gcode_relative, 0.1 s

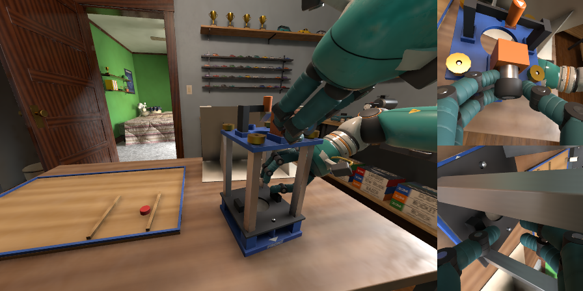R 528 13 98, -23 78 -58, -17 56 81, 22, tips 0 -20 145, 12 19 146, -12 19 146. L 428 -16 254, 72 21 -66, 53 -78 34, 21, tips 0 19 144, 12 -19 146, -12 -18 146. Base. Head 19 17. Camera 196 31 285, 90 32 -30, 33 -94 0

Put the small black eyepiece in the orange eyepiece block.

T1 G91 G1 X0.0 Y0.0 Z0.0 A0.0 B0.0 C0.0 S24.9
T2 G91 G1 X0.0 Y0.0 Z0.0 A0.0 B0.0 C0.0 S5.7
T2 M100 (thumb) 0.0 6.5 3.5
T2 M100 (index) 0.0 -5.0 2.5
T2 M100 (middle) 0.0 -5.4 2.7
